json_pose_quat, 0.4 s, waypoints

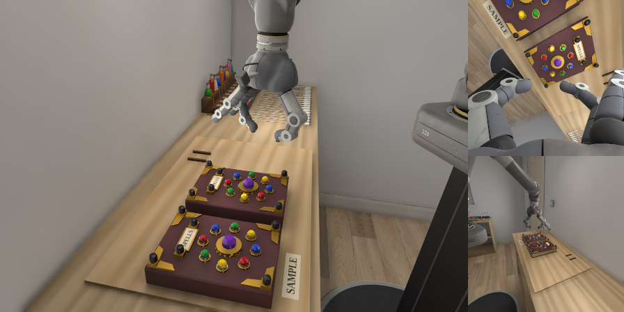R 477 -141 213, 0 1 -100, 56 -83 0, 50, tips 0 -38 160, 30 123 159, 0 35 162, -30 125 157. Base. Camera 707 467 502, -22 -85 -47, -97 24 3
{"arm": {"position": [0.477, -0.141, 0.213], "rotation": [0.003, -0.957, -0.290, -0.002], "gripper": 0.050, "thumb": [0.000, -0.038, 0.160], "index": [0.030, 0.123, 0.159], "middle": [0.000, 0.035, 0.162], "ring": [-0.030, 0.125, 0.157]}, "base": [0.000, 0.000, 0.000]}

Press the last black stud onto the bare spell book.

{"done": true}
